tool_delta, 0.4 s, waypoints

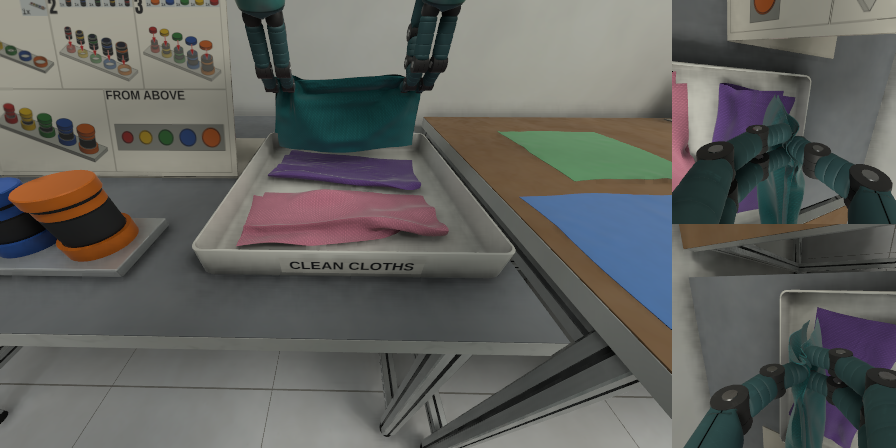R 113 46 411, -2 90 43, 5 44 -90, 0, tips 0 10 140, 12 24 145, -12 23 145. L -78 54 383, -2 90 43, -3 -43 90, 0, tips 0 12 144, 12 -2 145, -12 -1 145. Base. Head 0 40. Camera 196, 0 64 77, 100 0 0

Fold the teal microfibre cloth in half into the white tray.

R501498516500500499500t500502499i500497499m500497500 L499502516500500499500t500489495i500507497m500508496 B500500500
